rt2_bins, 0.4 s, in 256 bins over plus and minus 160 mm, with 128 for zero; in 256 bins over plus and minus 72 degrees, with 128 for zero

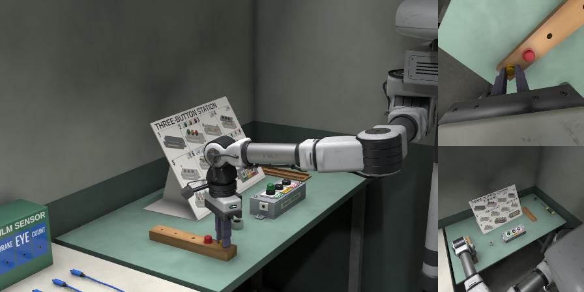R 551 415 42, -1 -1 -100, 86 -51 -1, 18. Camera -208 1552 675, 54 -80 -28, -83 -56 -1

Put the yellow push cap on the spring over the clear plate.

0 128 126 154 128 128 128 223
